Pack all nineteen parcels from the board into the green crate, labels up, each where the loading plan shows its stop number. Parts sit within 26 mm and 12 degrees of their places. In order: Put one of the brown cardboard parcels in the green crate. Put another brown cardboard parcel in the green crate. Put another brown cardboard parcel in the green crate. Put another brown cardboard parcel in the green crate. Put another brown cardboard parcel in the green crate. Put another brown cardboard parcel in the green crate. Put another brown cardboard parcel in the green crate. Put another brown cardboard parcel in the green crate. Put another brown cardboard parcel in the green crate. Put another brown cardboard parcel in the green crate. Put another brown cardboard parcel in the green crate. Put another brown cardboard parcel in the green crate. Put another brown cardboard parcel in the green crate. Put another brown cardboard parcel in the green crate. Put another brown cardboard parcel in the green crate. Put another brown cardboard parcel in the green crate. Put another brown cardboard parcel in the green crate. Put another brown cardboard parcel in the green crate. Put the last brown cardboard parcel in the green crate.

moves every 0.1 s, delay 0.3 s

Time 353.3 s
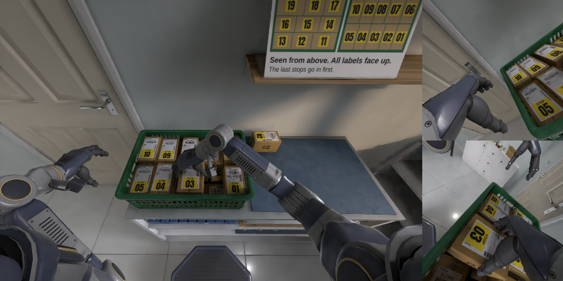C550 R478644327502600499400502500096t515489623i521601625m504600625r488600622l472598606e564617289 L403617320501597525500525403090t515506625i521401625m504401625r487401621l472400605e431631243 E500550

R501505499
hold
R501500499
hold
Rt499518504i500492502m500493501r500497501
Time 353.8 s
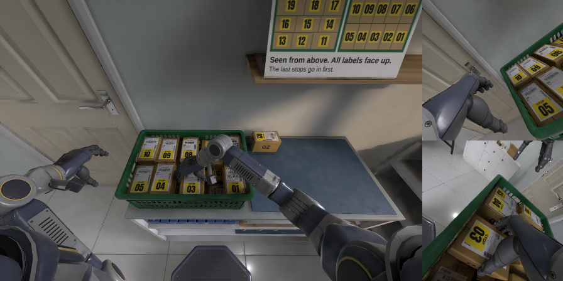C550 R478652327501600499400501500096t515489623i521601625m504600625r488600622l472598606e564619287 L403617320501597525500525403090t515506625i521401625m504401625r487401621l472400605e431631243 E500550

R501500499t500506502i500497501m500498501r500499500
Rt500499500i500501500m500501500r500501500l500501499
Rt500497499i500502500m500502500r500502500l500502499
Rt500496498i500502499m500503500r500503500l500504498
Rt500497498i500502499m500503500r500504500
Rt500499499m500503500l500499500
Rt500502501l500498501
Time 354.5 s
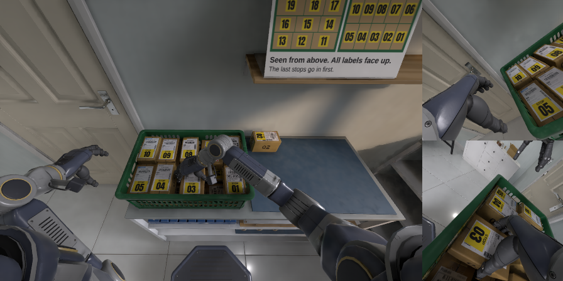C550 R478653327501600499400501500096t515486622i521604625m504602626r488602622l472599605e565619287 L403617320501597525500525403090t515506625i521401625m504401625r487401621l472400605e431631243 E500550

R502500499501500501500i500503499
R503500499501500506500
R505499499500500511500i500503499
R507498499500500515500
R507498498500500517500i500503498m500503498r500504499l500503498
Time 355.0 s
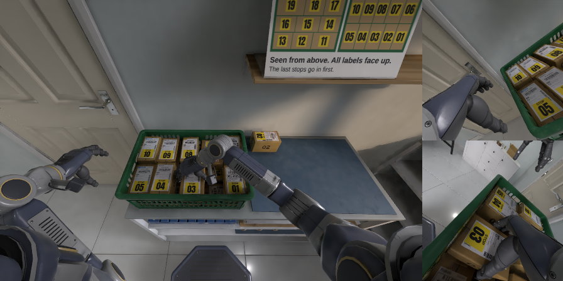C550 R478653327500600500400500500096t515486622i521605625m503605626r488605622l472599605e565620284 L403617320501597525500525403090t515506625i521401625m504401625r487401621l472400605e431631243 E500550

R507499498500500518500t500499499i500502499m500503498l500505497
R506499499501500518500r500503499
R506500499501501516500l500504498
R506500499500501514500t500503502i500495501m501497501r500494501l500500501
R504500499500500508500t500510503i500494501m501490502l500494504
